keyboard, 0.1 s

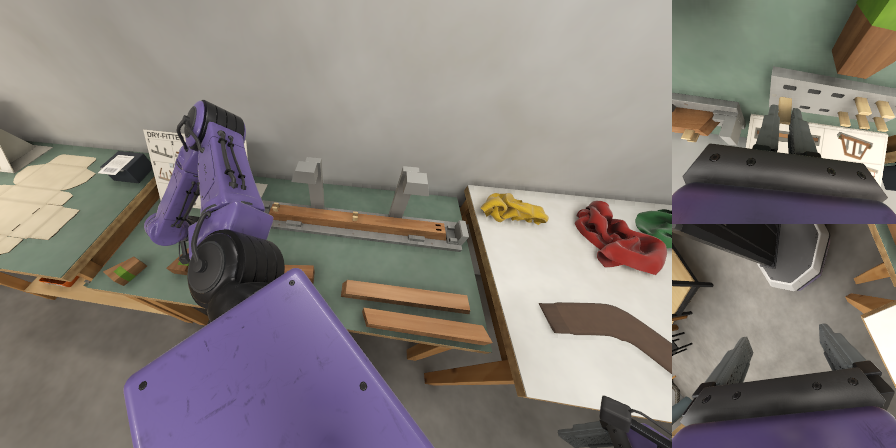R 378 506 -113, -32 93 -20, 48 34 81, 94. L -447 671 452, 5 85 52, -99 -3 14, 18. Base. Head 52 54. Camera 750, 0 81 59, 100 0 0

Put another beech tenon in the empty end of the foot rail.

L> d25 f3 w5 i2 q1 j3 x18
